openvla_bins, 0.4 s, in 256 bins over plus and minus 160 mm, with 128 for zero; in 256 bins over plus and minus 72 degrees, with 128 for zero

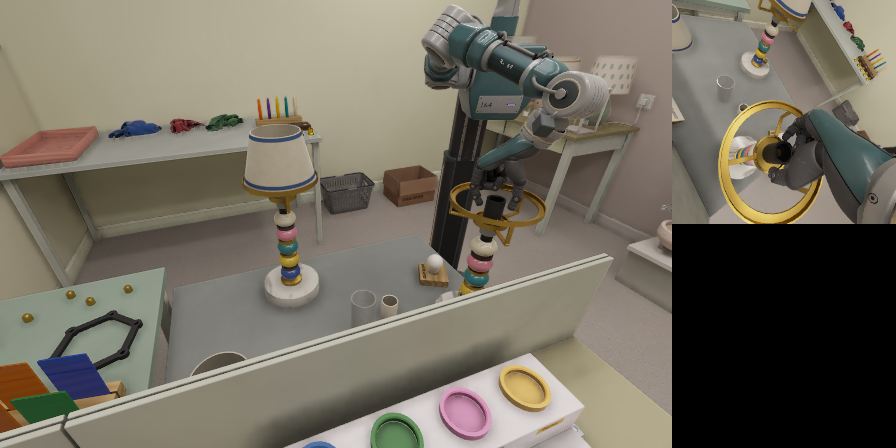R 324 -45 669, 14 90 42, -74 -19 64, 30, tips 15 16 124, 15 78 125, 6 43 74, -10 41 65, -22 39 58. Base. Camera 659, -1 -86 -52

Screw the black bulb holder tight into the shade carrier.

129 128 127 127 53 82 80 128 128 128 128 128 128 128 128 128 128 127 128 128 128 129 128 128 128
